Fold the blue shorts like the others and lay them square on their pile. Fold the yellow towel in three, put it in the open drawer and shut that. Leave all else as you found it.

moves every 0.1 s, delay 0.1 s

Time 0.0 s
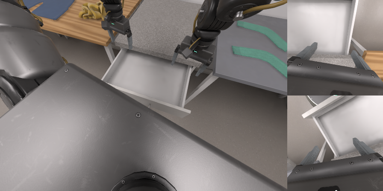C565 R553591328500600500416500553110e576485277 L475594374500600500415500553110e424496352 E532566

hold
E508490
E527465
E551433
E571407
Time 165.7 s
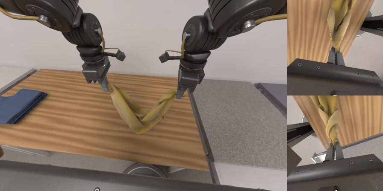C548 R540573318500600500528500596006e598488296 L466573328500600500495500400003e407488307 E505548

hold
hold
hold
hold
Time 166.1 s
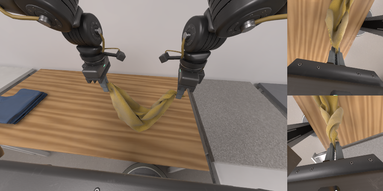C548 R540573318500600500528500596006e598488296 L466573328500600500495500400003e407488307 E505548

hold
hold
hold
hold
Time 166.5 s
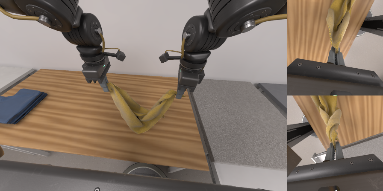C548 R540573318500600500528500596006e598488296 L466573328500600500495500400003e407488307 E505548

hold
hold
hold
hold
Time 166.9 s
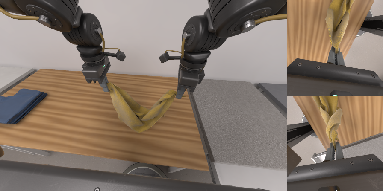C548 R540573318500600500528500596006e598488296 L466573328500600500495500400003e407488307 E505548

hold
hold
hold
hold
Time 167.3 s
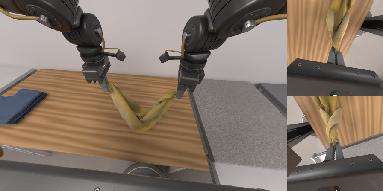C548 R540573318500600500528500596006e598488296 L466573328500600500495500400003e407488307 E505548

hold
hold
hold
hold
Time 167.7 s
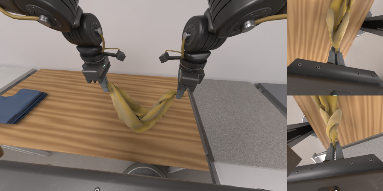C548 R540573318500600500528500596006e598488296 L466573328500600500495500400003e407488307 E505548

hold
hold
hold
hold
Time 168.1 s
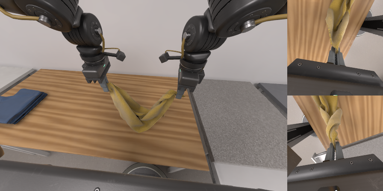C548 R540573318500600500528500596006e598488296 L466573328500600500495500400003e407488307 E505548

hold
hold
hold
hold
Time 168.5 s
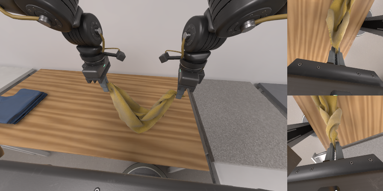C548 R540573318500600500528500596006e598488296 L466573328500600500495500400003e407488307 E505548

hold
R504496500500499500500 L497496501
R509493501 L493492503
R514489502500498500500 L490489505500501500500
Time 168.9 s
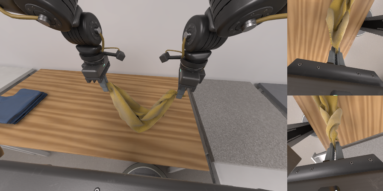C548 R541572318500600500527500596006e598488296 L465572328500600500495500400003e407488307 E505548

R517487502500498500500 L488487506
R520484503500497500500 L486485507500502500500
R522482504500497500500 L484482508e492493486
R524479504500497500500 L482480509500502500500
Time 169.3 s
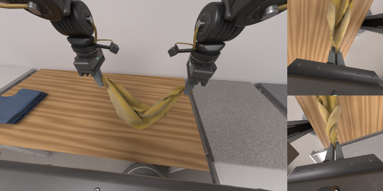C548 R548567319500600500524500597006e603486292 L460567331500600500494500400003e404487304 E505548

R526479504500497500500e515490478 L481478510
R526479503501497500500e511487475 L481479509500502500500
R525481503500497500500e507485474 L482480509
R522482504500497500500 L483483508500502501500e500490486
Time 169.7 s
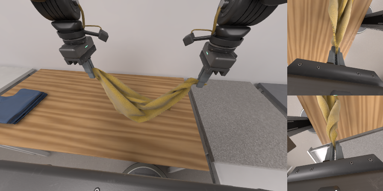C548 R557559320500600500521500598006e609483284 L453559335501600500492500400003e401484299 E505548

R519484503500497500500 L486485507e504487485
R516487503 L489488506e504489487
R513491502500498499500 L492489505500501500500e501494491
R508494501 L495494503e500497496
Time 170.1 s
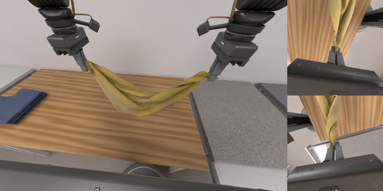C548 R565554322499600500517500598006e611480277 L448554337500600500491500400003e401480294 E505548

hold
L499500500
hold
hold
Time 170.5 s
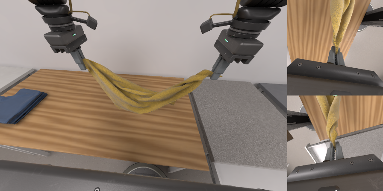C548 R566553322500600500517500599006e611479276 L447553338500600500490500400003e402480293 E505548

hold
hold
hold
hold
